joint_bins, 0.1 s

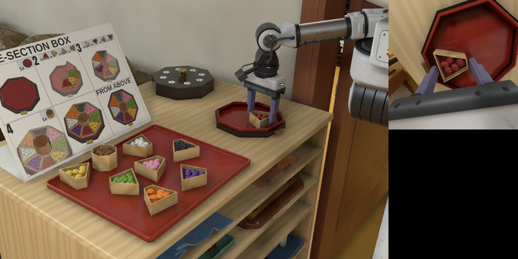R joints 83 102 -93 125 -82 80 -46, 609 -140 38, 1 0 -100, 100 -6 0, 68. Torso joints 614. Base. Camera -80 922 630, 59 -66 -46, -74 -67 1

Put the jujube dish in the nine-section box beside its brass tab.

128 128 128 128 128 128 128 123 128 128 128 128
